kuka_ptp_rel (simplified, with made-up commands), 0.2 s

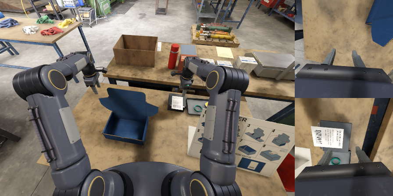R joints -5 52 -13 60 -10 67 -89, 617 -242 136, 0 0 -100, 100 -1 0, 71. L joints 3 44 -10 62 -14 71 -96, 591 325 181, 0 0 -100, -100 1 0, 50. Torso joints 527. Base. Head 0 50. Camera 51 0 737, 64 0 -77, 0 -100 0

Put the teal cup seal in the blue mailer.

R: PTP_REL {A1 1.88, A2 -2.44, A3 -0.10, A4 3.62, A5 -0.38, A6 -1.95, A7 -1.90}
L: PTP_REL {A1 -0.07, A2 -0.08, A3 -0.01, A4 0.12, A5 -0.03, A6 -0.04, A7 0.06}
